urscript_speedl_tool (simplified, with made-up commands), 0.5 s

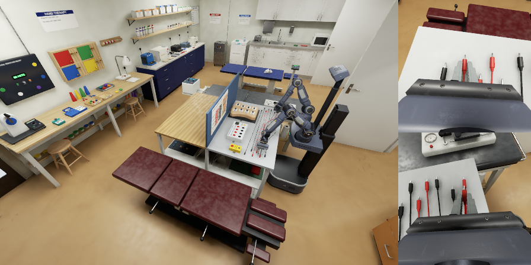R 1035 1213 1860, 38 71 60, 85 0 -53, 11. L 597 1254 1123, -28 70 -65, -92 0 39, 11. Base. Camera 1270, -1 64 77, 100 2 0

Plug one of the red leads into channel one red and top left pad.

right: speedl(in_tool([0.063, -0.067, -0.105, -0.01, -0.18, 0.23]), a=5)
right: rq_move(255)
left: speedl(in_tool([0.080, 0.049, -0.114, 0.00, -0.27, -0.18]), a=5)
left: rq_move(255)
set_base([0.000, 0.000, 0.000])
